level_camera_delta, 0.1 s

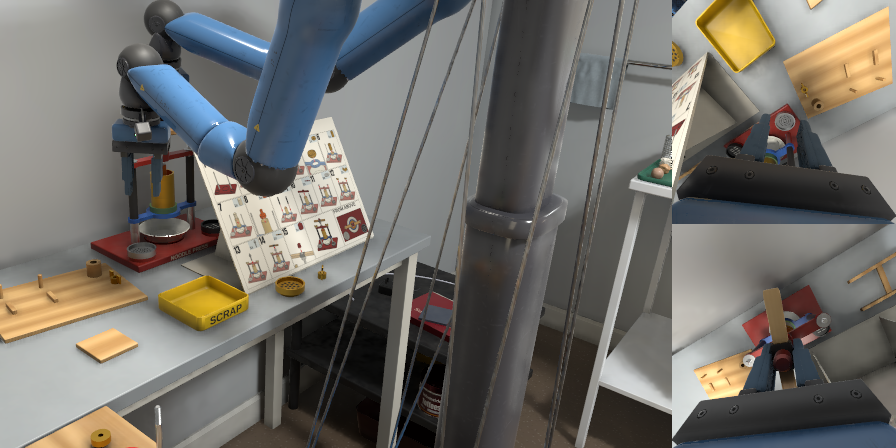R -343 331 1328, -11 98 18, 85 0 53, 27. L -334 401 1147, -4 100 2, -99 -3 -11, 39. Base. Camera 595, 2 37 93, 100 -6 0

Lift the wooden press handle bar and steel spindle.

R501477501500500500473 L501500500 B500500500
